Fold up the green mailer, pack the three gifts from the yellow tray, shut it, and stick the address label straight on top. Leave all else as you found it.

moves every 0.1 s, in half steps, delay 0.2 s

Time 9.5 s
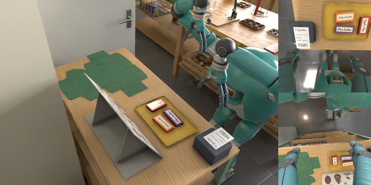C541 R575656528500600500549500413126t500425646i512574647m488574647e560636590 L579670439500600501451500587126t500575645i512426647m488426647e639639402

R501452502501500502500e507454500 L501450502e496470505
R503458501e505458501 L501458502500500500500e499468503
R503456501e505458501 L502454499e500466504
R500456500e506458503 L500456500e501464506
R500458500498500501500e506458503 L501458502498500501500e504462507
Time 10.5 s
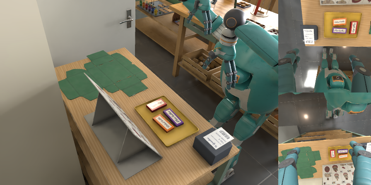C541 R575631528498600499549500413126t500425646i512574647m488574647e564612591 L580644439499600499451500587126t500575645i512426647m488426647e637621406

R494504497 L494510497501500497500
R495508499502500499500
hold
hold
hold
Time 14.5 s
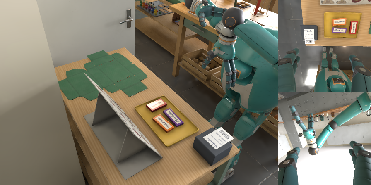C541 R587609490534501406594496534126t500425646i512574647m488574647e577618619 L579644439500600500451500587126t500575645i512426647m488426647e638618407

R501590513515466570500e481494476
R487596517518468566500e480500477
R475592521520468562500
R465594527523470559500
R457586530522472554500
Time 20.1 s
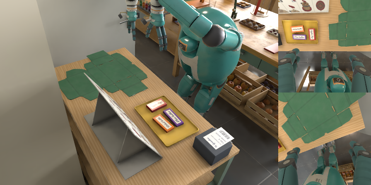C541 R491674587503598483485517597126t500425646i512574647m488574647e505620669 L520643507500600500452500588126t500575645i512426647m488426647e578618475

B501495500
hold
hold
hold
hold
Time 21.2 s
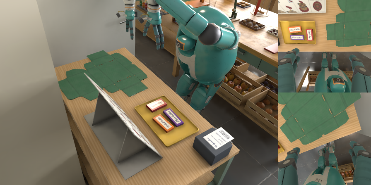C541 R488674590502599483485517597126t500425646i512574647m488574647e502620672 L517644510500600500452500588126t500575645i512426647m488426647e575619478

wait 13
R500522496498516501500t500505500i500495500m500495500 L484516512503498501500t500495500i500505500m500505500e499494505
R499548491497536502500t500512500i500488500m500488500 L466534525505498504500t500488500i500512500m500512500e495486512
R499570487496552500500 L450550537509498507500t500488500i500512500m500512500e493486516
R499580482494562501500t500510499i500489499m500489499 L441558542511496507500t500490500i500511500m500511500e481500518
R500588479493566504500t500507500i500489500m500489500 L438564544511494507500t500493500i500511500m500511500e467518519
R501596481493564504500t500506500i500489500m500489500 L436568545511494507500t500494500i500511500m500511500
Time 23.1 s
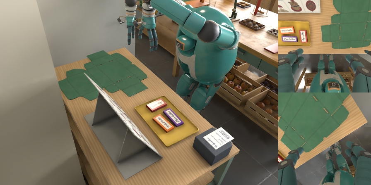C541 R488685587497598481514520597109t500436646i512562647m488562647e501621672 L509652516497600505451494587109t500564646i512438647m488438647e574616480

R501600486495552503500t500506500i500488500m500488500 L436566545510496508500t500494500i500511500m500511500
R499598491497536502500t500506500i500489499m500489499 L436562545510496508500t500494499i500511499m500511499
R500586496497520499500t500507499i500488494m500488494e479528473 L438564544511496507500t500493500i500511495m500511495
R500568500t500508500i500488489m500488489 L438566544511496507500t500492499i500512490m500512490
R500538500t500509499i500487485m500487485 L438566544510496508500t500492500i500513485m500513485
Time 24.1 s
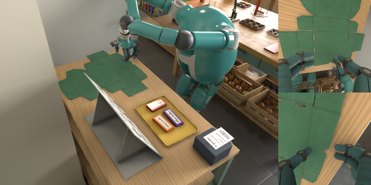C541 R488718583486597480557524579054t500459641i512530631m488530631e493631663 L474687541484596524445471578055t500541641i512469631m488469631e553636496

Rt500498503i500499500m500499500 L454580532508496505500t500501501i500501500m500501500
Rt500498500 L469586523505498504500t500502499
Rt500500495i500502501m500502501 L485580511t500501496
Rt500504495i500499500m500499500 L495562503t500497496i500501499m500501499
Rt500509496i500494498m500494498 L499534498t500492497i500507497m500507497
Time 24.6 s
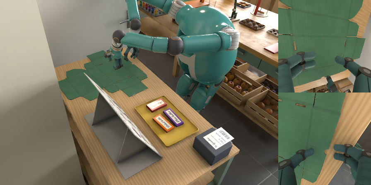C541 R487718583486597480557524579046t500465635i512529631m488529631e493631663 L462708550479593530445463575046t500534634i512471631m488471631e546651508

Rt500500499i500501500m500501500 L500512500t500500499i500501500m500501500
Rt500500498 Lt500494497i500503499m500503499
Rt500497499 Lt500502500i500496502m500496502
R498502501 L500504500
R492512502 L496520505t500503501i500496501m500496501
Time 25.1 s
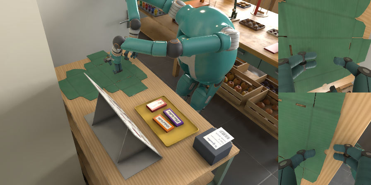C541 R487718583486597480557524579042t500470630i512529630m488529630e493631663 L462715550478593530445463575037t500528629i512474630m488474630e545655509

R489522504 L493538509
R490516503500502500500 L495538508
L498528504
R500500500 L500520500
L500518500
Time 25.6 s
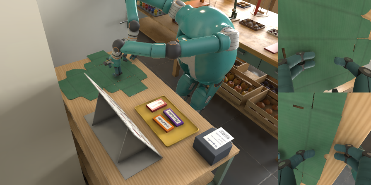C541 R485721584486597480557524578044t500469630i512530631m488530631e492633663 L461722551478593530445463575043t500531630i512470631m488470631e545659512

L500514500
L500510500
hold
hold
Lm500499501
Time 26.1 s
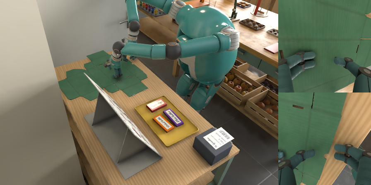C541 R486721584486597480557524578044t500469630i512530631m488530631e493633663 L461724551478593529445463575043t500531630i512471630m488471630e545661512

Li500499501
hold
Lm500498502
R499498498
Li500498501
R497498499
hold
Li500498502
hold
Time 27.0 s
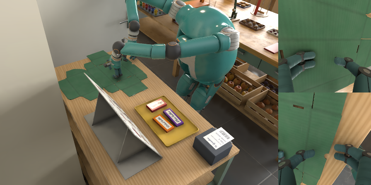C541 R486721584486597480557524578044t500469630i512530631m488530631e492633663 L461724551478593529445464575043t500531630i512471630m488471630e544661513

R497504499
R497508499 Lm500497502
R498510501
R498508501 L498510501503502501500i500497501
R498508501
R499508498 Lm500497502
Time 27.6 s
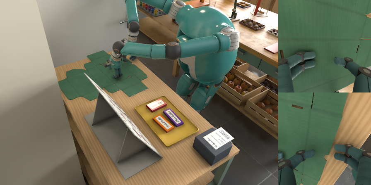C541 R485722584486597480557524578044t500469630i512530631m488530631e492634662 L461724551478593529445464575043t500531630i512471631m488471630e544661513

R499508498
R497508499
R498508501
R498500501 L498502501500500500500
hold
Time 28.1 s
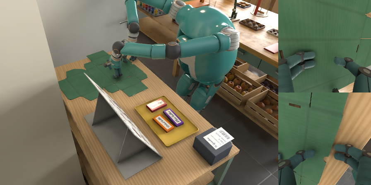C541 R485724584486597480557524578044t500469630i512530630m488529630e492635662 L461724551478593530445463575043t500531630i512470630m488471630e544661513

R499500498 L499502498i500498501m500497502
hold
hold
hold
R495502496501498502500 L501516497m500498501
R490500492 L501528497503500501500i500500501
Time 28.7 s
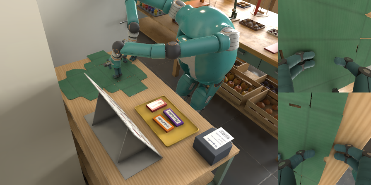C541 R485724584486597480557524578044t500469630i512530631m488530631e492635662 L461724551479593529445464575044t500531630i512469631m488470631e544660513

R488500491498500501500 L501528497i500500501
R486502492499500503500 L500528500503500501500m500496502
R485500495507506512500 Li500497502
R487498494513512522500i500497500 L498526501
R488494495518516527500 Lm500494503
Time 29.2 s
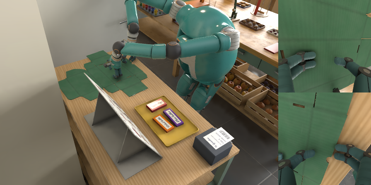C541 R484724582484597481557525579045t500469630i512533631m488530631e491635660 L461724551478593529445464575042t500531630i512472630m488473630e544661513

R489494497519520524500i500494499 Li500496502
R486496499516528519500 Lm500493503
R487496501513534513500i500493498
R488498503507538508500i500492498e496498458 Li500495503m500492504
R489498504500538504500i500493498e499496475
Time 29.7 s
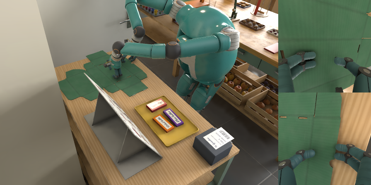C541 R482723583465594501567524570046t500469630i512533632m488531631e488634647 L461724551479593528445464575042t500531630i512472630m488473630e544661514

R490498506497538502500i500494498m500498500 Li500495503m500491504
R492498507492534502500i500501500m500496500
R494492506483522507500i500503501 Li500495503
R495484503473506513500i500504501m500495499 Li500494503m500490504
R492474498467496515500m500493499
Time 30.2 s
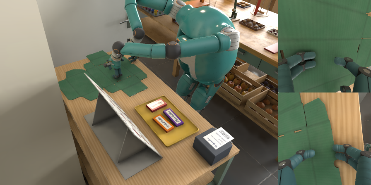C541 R481722585464593511585528545044t500469630i512527630m488533631e488634642 L461724551478593529445464575042t500531630i512471630m488472630e544661514

R489468493466490513500m500492498
R483466487468482509500m500491497 Li500494504m500490504
R479466480475476505500m500489496 Lm500490504
R473466474483472503500m500487496
R470468469492470502500m500485496e513482522 Li500494504m500489505
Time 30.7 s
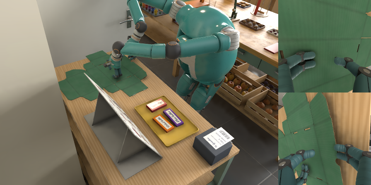C541 R479716584456588482578547542047t500469630i512530630m488537632e491633658 L461724551478593529445464575043t500531630i512471630m488472630e544661514

R467474468497482502500m500485496
R463478468498494501500m500484496
R459486466499500498500m500483496 Lm500489504
R456494465501500497500i500503503m500484497
R452504473501502495500i500506505m500486498
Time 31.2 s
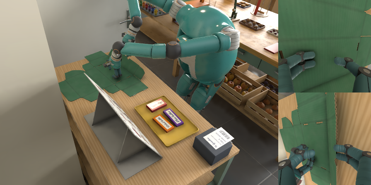C541 R473708578460587472570549552044t500469630i512526628m488533629e494630664 L460724550478593529446464576043t500531630i512470631m488471631e544661514

R447512480504502491500i500510507
R443520490509502488500i500512507m500494500e489504469
R444518491511502487500i500504501m500498501e489504465 Lm500488504
R449522495512502486500i500499499m500502503e488510463
R456526496511500484500i500497498m500504503e488512460
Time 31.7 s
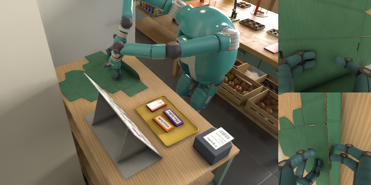C541 R462709573468592477574540555040t500469630i512532633m488519627e491630656 L460724550478593529445464576043t500531630i512470631m488471630e544661513

R468524493511500484500m500506504e489516462
R480520493509500488500m500507503e491516468
R489518493507500491500m500507503 Lm500488504
R494516497504500495500m500508503
R495512499m500509504 Lm500487504
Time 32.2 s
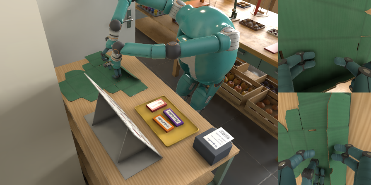C541 R454713571480597485578524558041t500469630i512530631m488523628e489633647 L460724550478593529446464576043t500531630i512470631m488471630e544661513

Rm500509505
Rm500509505
Rm500510505
Rm500511506
Rm500512506
R501510506
R511502523499500503500m500513507
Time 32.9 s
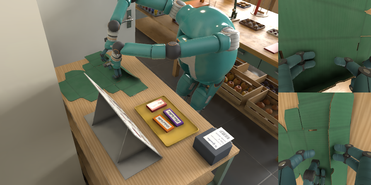C541 R453714571482597486578523558042t500469630i512530631m488526628e488634645 L460724550478593529446464576043t500531630i512470631m488471630e544661513

R521490543497500506500m500508504
R527486561497500506500m500498499
R524492572m500493496
R514504580m500492496 Lm500487505
R503518584
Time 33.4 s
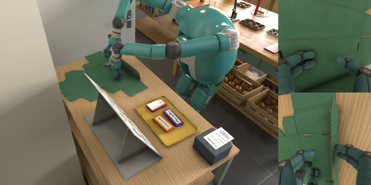C541 R458712581479597485578526557048t500469630i512530631m488537634e490632655 L460724550478593529445464576044t500531630i512470631m488471630e544661513

R486528575498500504500m500497499
R472532556494498506500e519508544 Li500495503
R466522525496484505500 Lm500487504
R465508495498468501500
R470504476499456498500 Li500496503
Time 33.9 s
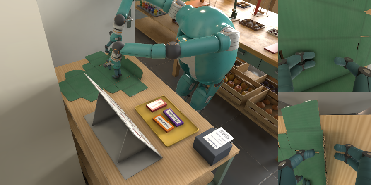C541 R456717600476595482576530558044t500469630i512530631m488530631e497633672 L460724550478593529446464576044t500531630i512470631m488470631e544661513

R476502470499448498500
R484502465500440500500
R490502464500436500500
R498504462499436498500
R503504461497434499500e483514468
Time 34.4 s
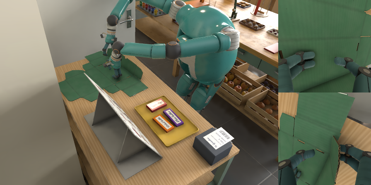C541 R450717593486595473541531586044t500469630i512531631m488530631e494636669 L460724550478593529445464575044t500531630i512470631m488470631e544661514

R508502458493434500500 Li500497503
R513500460490434499500
R520502463486434496500 Lm500487505
R525504464485436495500m500497500
R531506470485440495500m500496500
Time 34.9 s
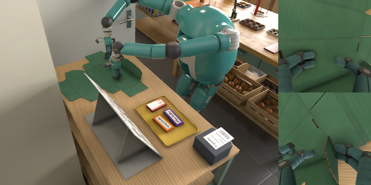C541 R453717583506594465485535592045t500469630i512530631m488533631e490641662 L460724550478593529445464575044t500531630i512470631m488470630e544661513

R534506475487442494500m500495500
R535506484490452494500m500496499
R533506490492460495500m500496499 Li500497503
R532504495496470498500
R528504497499480498500m500498500
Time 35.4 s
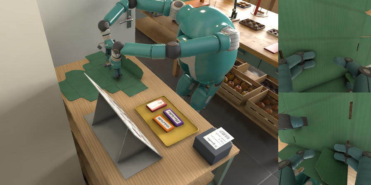C541 R462717576528589464444546569044t500469630i512530631m488529631e488648656 L460724550478593529445464575044t500531630i512470631m488470631e544661513

R519504501502490499500m500499500
R507504500m500501500
R503502501 Li500498503
hold
Rm500501501
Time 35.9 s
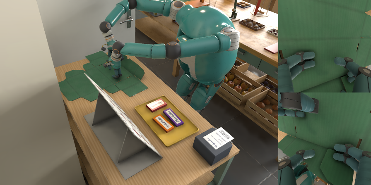C541 R468718576533589468436546561043t500469630i512530631m488528630e487649655 L460724550478593529445464575044t500531630i512470631m488470631e544661513

hold
Rm500502501
hold
R497504499
hold
R494502501m500503501 Li500498502
R477500509499508498500
R460494519500516500500
R459482524505522504500e506476515
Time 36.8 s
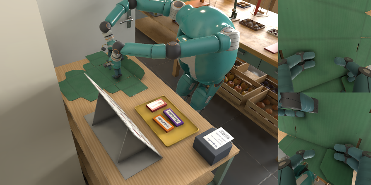C541 R467718576533588467436547561044t500469630i512530631m488530631e487649655 L460724550478593529445464575044t500531630i512470631m488470631e544661513

R468468521507526508500
R474452511510524508500
R473444502510520506500m500499500
R477444504510514506500
R480452514510508506500
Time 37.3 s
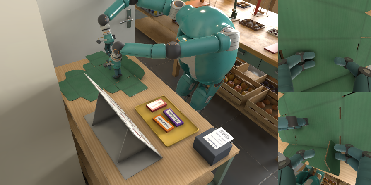C541 R458709581522591466449540576045t500469630i512530631m488531631e489643659 L460724550478593529445464575044t500531630i512470631m488470630e544661513

R457470518515498510500
R425492514518490515500
R412510501515492517500
R409520491510500517500
R410528481502508520500
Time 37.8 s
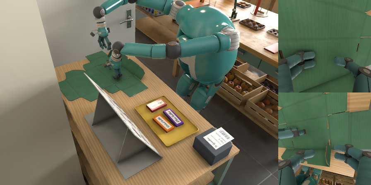C541 R446700584512597477446526580044t500469630i512530631m488530631e489638653 L460724550478593529445464575044t500531630i512470631m488470630e544661513

R410534474497514523500
R412540473494518522500
R417544472493518520500
R437554476494514517500
R459564482496508514500
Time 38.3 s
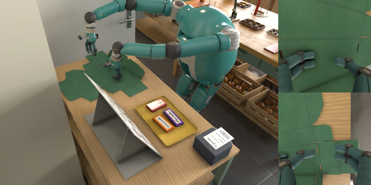C541 R422708579493597477452516586044t500469630i512530631m488530631e486645637 L460724550478593529445464575044t500531630i512470631m488470630e544661513

R479564492498504508500 Li500498502
R492554495
R498536497
R499524498
R497512499
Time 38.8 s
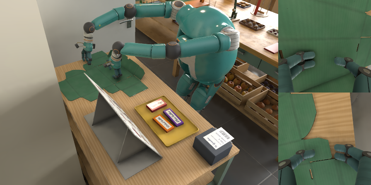C541 R414722576484596476455515588044t500469630i512530631m488530631e485655630 L460724550478593529445464575044t500531630i512470631m488470630e544661513

hold
Lm500488506
hold
R498506497
R498502485496498500500 Li500498502
R499500475490494503500
R502500476491494501500
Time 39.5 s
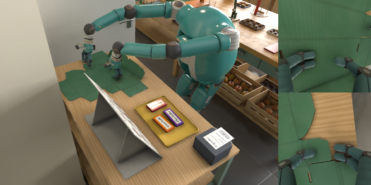C541 R414723575483596476455514588044t500469630i512530631m488529630e485656629 L461724550478593529445464575043t500531630i512470631m488470631e544661513

R505500485494498497500
R505496488490498494500
R503492494484494493500m500496500
R502486496477492493500m500493499
R502478496471490494500m500491498 Lm500487506
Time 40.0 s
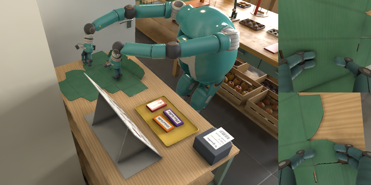C541 R415722571485593467452522585047t500469630i512530631m488536632e485657630 L461724550478593529445464575043t500531630i512470631m488470631e544661513

R504472495466488494500m500490498
R507470491465488492500m500489497
R509470488470490492500m500487497
R513472483475490494500m500486497
R516478476484494493500m500486497 Li500498501
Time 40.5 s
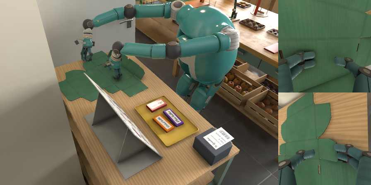C541 R416714572493582444446545571047t500469630i512530631m488536632e485659638 L461724550478593529445464575044t500531630i512470631m488470631e544661513

R519486470498498492500m500487498
R523492461510502489500m500489499e497478476
R525500460516504488500m500494501e498476464 Lm500488505
R526504461519500493500m500500504
R527506463520494498500m500505506
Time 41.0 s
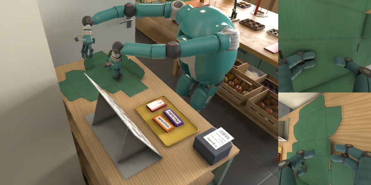C541 R419707567498581441447550569039t500469630i512530631m488519625e485657638 L461724550478593529445464575044t500531630i512470631m488470631e544661513

R527510463519490501500m500509507
R527514463520488502500m500513508
R525512464518484503500m500510504 Lm500487506
R526520469516484504500m500509503
R522528471516490504500m500506501
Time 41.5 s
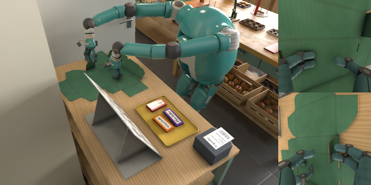C541 R427708557502590456442537573042t500469630i512530631m488526631e486652627 L461724550479593529445464575044t500531630i512470630m488470630e544661513

R519532473516498504500
R515540475515502505500
R512546477514504504500m500500499
R509542483512504505500m500499499
R506532490508502505500
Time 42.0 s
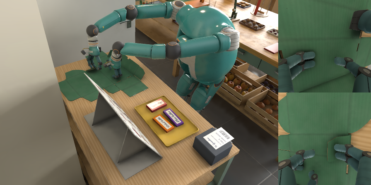C541 R433717550500595470437523574046t500469630i512530631m488533633e487653618 L461724550478593529445464575044t500531630i512470630m488470630e544661513

R501518495m500498499
Rm500498500
Rm500497500 Li500498502
hold
hold
Rm500497501
